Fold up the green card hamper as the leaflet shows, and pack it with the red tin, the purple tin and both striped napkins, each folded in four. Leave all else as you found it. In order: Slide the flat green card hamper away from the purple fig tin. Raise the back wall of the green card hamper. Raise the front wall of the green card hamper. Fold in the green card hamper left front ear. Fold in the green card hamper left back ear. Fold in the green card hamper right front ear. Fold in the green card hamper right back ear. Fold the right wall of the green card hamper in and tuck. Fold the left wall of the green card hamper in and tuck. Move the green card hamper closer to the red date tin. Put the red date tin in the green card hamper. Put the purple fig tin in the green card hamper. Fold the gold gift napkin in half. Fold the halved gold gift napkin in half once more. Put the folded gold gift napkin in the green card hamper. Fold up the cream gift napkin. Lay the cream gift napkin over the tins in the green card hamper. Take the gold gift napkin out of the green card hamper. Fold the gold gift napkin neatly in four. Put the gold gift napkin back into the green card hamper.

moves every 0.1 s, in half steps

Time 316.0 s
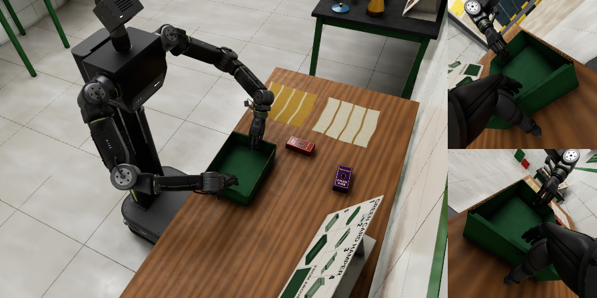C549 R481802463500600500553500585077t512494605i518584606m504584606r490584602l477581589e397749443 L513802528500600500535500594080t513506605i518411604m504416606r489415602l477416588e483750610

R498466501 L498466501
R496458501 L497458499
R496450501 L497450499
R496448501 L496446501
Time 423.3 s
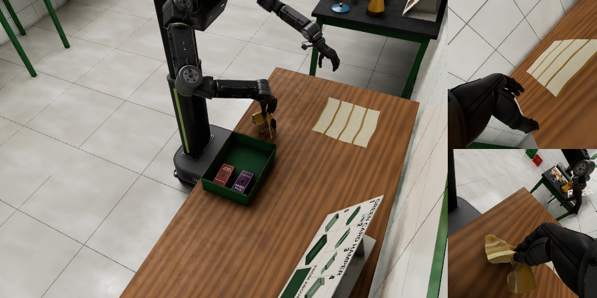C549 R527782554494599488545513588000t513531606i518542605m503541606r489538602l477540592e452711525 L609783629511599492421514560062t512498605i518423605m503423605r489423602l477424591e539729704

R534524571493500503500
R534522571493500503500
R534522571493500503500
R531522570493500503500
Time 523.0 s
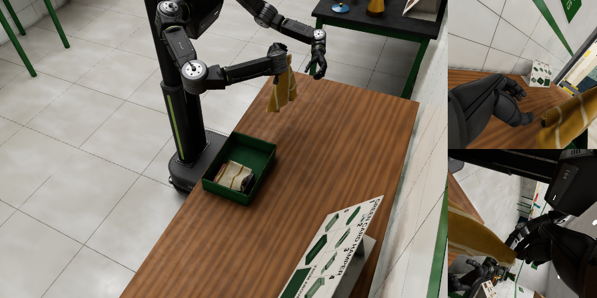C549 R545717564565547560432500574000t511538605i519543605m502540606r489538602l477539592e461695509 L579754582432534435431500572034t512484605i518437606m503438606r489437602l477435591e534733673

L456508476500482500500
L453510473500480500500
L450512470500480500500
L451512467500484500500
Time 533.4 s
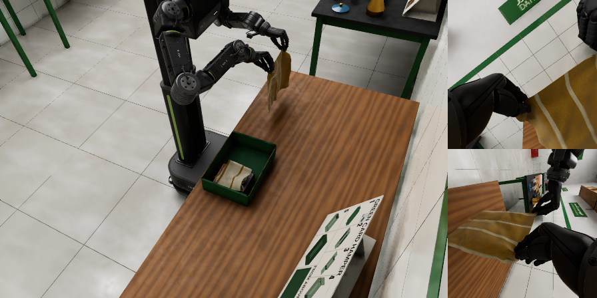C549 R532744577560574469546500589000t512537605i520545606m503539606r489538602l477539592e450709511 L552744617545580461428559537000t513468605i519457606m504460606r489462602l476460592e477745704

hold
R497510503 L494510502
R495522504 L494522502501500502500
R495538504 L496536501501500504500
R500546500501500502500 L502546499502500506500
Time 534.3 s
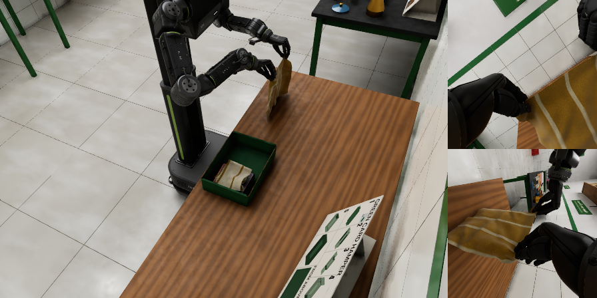C549 R535755575557576469548500588000t512537605i519545606m503539606r489538602l477539592e451714513 L555755615542583463425555538000t513468605i519457606m504460606r489462602l476460592e478746702

R549532477504514505500t501510497 L547532478504500509500
R549528477504516505500t502511496i498489496 L549528477504500509500
R547524478504516505500t502512496m501497498 L547524478503500507500
R545522478504516505500t502513496i497489496m501496498e531504514 L545522478505500507500
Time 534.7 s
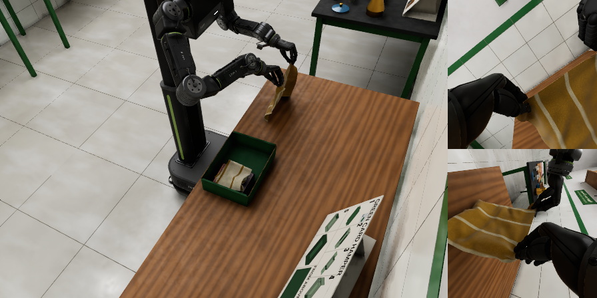C549 R543760572552578466555500583000t512537605i520543606m503539606r489538602l477539592e455716516 L563760611537586465423550539000t513468605i519457606m504460606r489462602l476460592e486748697

R540520480502514506500i496489496 L540520480504500505500
R536518482501514504500 L536518482504500505500
R529514487501512504500t502513495 L528514485502500506500e537498484
R522510490 L522510490e532498488
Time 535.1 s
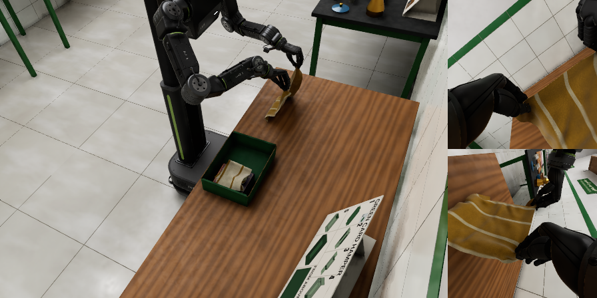C549 R549763568547580463561500579000t511538605i517544606m504539606r489538602l477539592e459716518 L569763608535588467421546540000t513468605i519457606m504460606r489462602l477460592e493749693

R513506495501506502500t503510497i500490496m500496498 L513506495
R506502498t502507498i500491497m500497498
hold
hold
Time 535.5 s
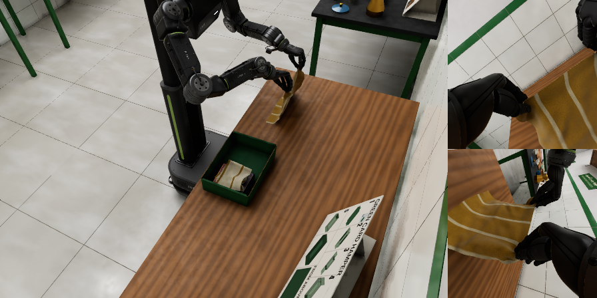C549 R551764568545581463563500577000t511537605i519544606m503539606r489538602l477539592e460717519 L571764607534588467421546540000t513468605i519457606m504460606r489462602l476460592e495748693

L498498501
hold
hold
B507500500
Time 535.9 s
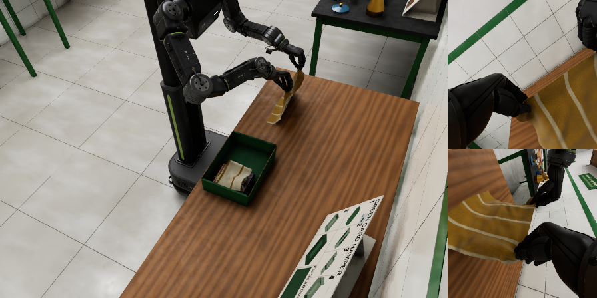C549 R551764567545581463563500577000t511537605i519544606m503539606r489538602l477539592e460717519 L571764607534588467421546540000t513468605i519457606m504460606r489462602l476460592e495748693

B519500500
B532500500
B541500499
B544500499
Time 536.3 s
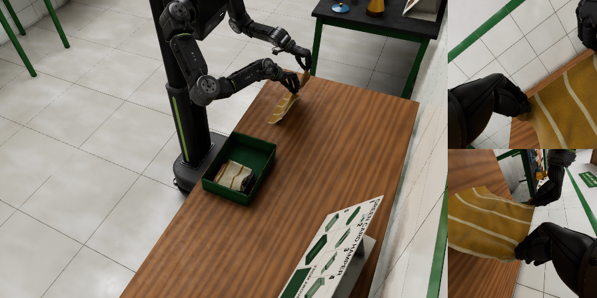C549 R560764562546581462563500577000t511537605i519544606m503539606r489538602l477539592e471717513 L581764602534588467421546540000t513468605i519457606m504460606r489462602l477460592e506748687

B540500499
B529500500
B515500500
hold
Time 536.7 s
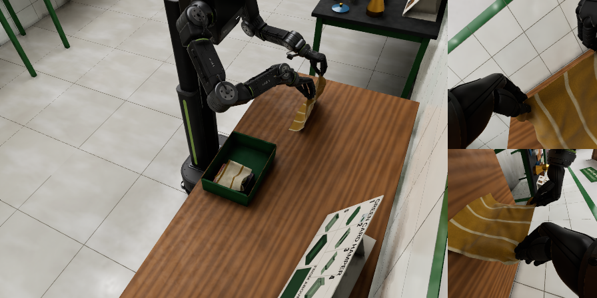C549 R573765555545581463563500577000t511537605i519544606m503539606r489538602l477539592e481717507 L594765595533588467421545541000t513468605i519457606m504460606r489462602l476460592e516748682

hold
hold
hold
hold
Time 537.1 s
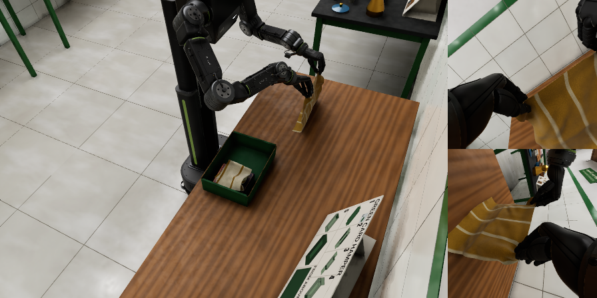C549 R572764556545581462564500577000t511537605i519544606m503539606r489538602l477539592e482717507 L592764596534588467421546541000t513468605i519457606m504460606r489462602l477460592e517748681

hold
hold
hold
R503506497500504500500 L503506497501500502500
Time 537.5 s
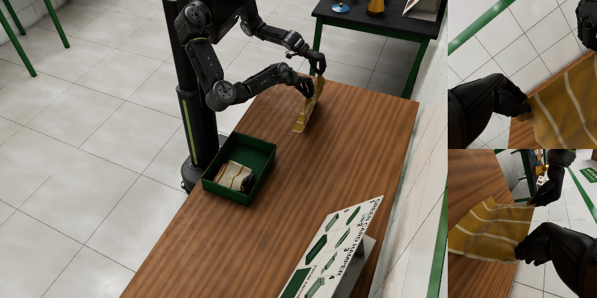C549 R572764556545581462563500577000t511537605i519544606m503539606r489538602l477539592e482717507 L592764596534588467421546541000t513468605i519457606m504460606r489462602l476460592e517748681

R514518492503508501500 L513516491502500506500
R525530486503514503500 L524530484505500509500
R531538481506518504500 L531538481506500510500
R533542481507520506500t502509498 L535542480507500512500
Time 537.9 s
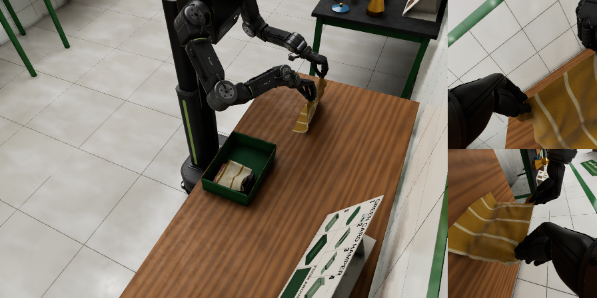C549 R575768554542582461568500573000t511537605i519544606m503539606r489538602l477539592e483719510 L596768594530590469419542541000t513468605i519457606m504460606r489462602l477460592e520749678

R534546478507522506500t502510497 L534544478508500514500
R534546478507522506500t502511496i499490496 L536544477508500514500
R536548477506522504500t502512496m501497498 L536546477508500514500
R536548477506522504500t502513496i498489496m501496498 L537548479507500512500
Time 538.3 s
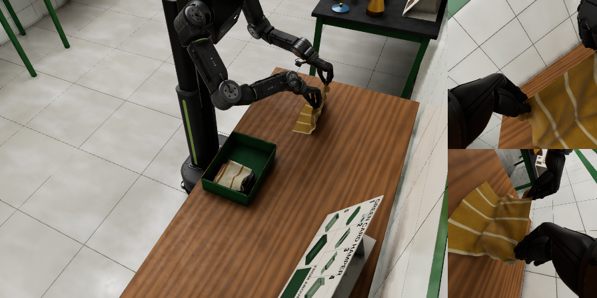C549 R581776550534585460576500565000t512538605i520543606m503539606r489538602l477539592e487722514 L601776590523593472416534543000t513468605i519457606m504460606r489462602l477460592e527748673

R535550480506520504500t502513496 L535550480507500512500
R531552481506518504500t501513495 L533550481507500512500
R532552483506516504500 L531552481507500512500
R530554484506516504500 L530552484507500512500
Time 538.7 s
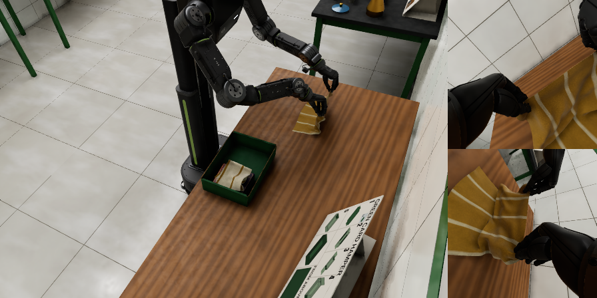C549 R587784547527587460583500556000t512538605i520543606m504538606r489538602l477539592e491725520 L607784587516596476414526544000t513468605i519457606m504459606r489462602l476460592e532747667

R530554484506514504500 L530554484505500513500
R528556485506512504500 L530554484505500513500
R528556485508512503500 L529556487507500512500
R527558485508512503500 L527556487507500512500
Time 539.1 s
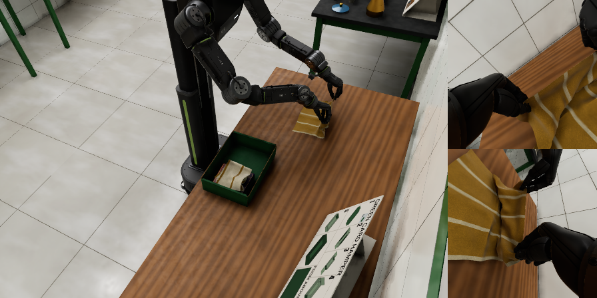C549 R591794545522590462586500550000t512537605i520543606m504538606r489538602l477539592e496727527 L612794584509597479413518545000t513468605i519457606m504459606r489462602l476460592e538745660

R525558486508512503500 L523558487507500512500
R522556490508510503500 L522556490507500512500
R518554491505508502500 L520554490506500510500
R514548492505508502500 L516548492506500510500
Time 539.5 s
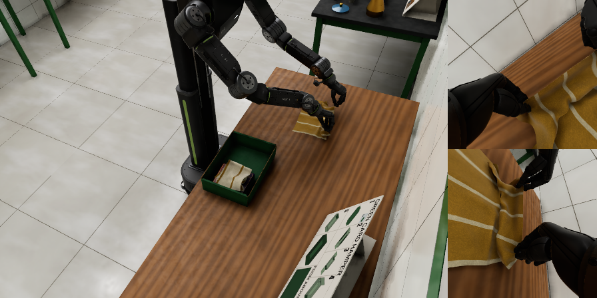C549 R595803543518592464589500545000t512537605i520543606m504538606r489538602l477539592e503727535 L616803582503598483412510546000t513468605i519457606m504459607r489462602l476460592e543741652

R512542493505508502500 L512540493505500509500
R507526495 L507526497
hold
Rt501512496m500497498
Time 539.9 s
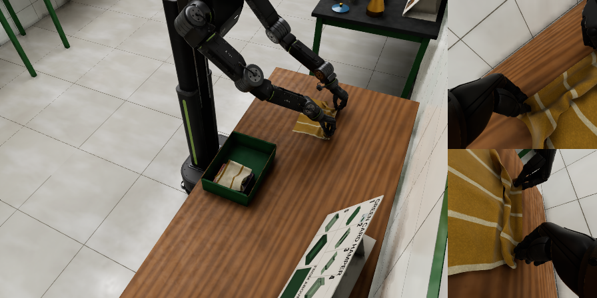C549 R597809542516593466591500542000t512537605i520543606m504538606r489538602l477539592e508726543 L618809581499599485411506546000t513468605i519457606m504459607r489462602l476460592e547738646

R496498500t501508497i497492497m500498498
Rt501507498i498493497m500498499
hold
hold
hold
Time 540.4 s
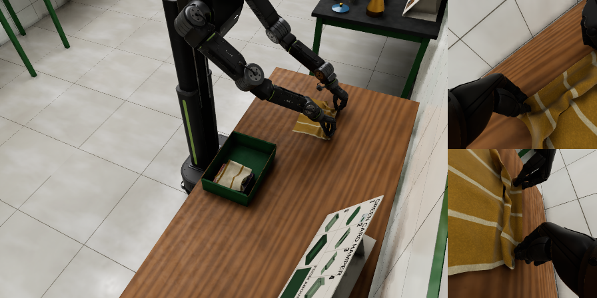C549 R598809542516593466591500542000t512536605i519542605m504538606r489538602l477539592e509726544 L618809581499599485411506546000t513468605i519457606m504459607r489462602l476460592e547738646

hold
R494496500
R494494500
hold
hold
